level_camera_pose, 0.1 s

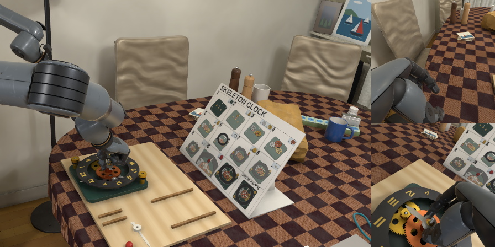R -165 668 1009, -18 97 14, 76 4 65, 10, tips 17 28 124, 25 65 126, 6 44 67, -13 41 60. L -366 561 1307, 45 84 -29, -40 -10 -91, 13, tips 16 -26 123, 25 -67 125, 6 -43 74, -13 -40 67. Base. Camera 736, 5 44 90, 99 -11 0
R459667502482597514576504565010t500500500i500500500m500500500r500500500 L409640577545584471460490409013t500500500i500500500m500500500r500500500 B500500500

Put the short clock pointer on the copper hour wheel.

R459667502482597514576504565000t502507499i499494499m500500501r500500501 L409640577545584471460490409014i499500500
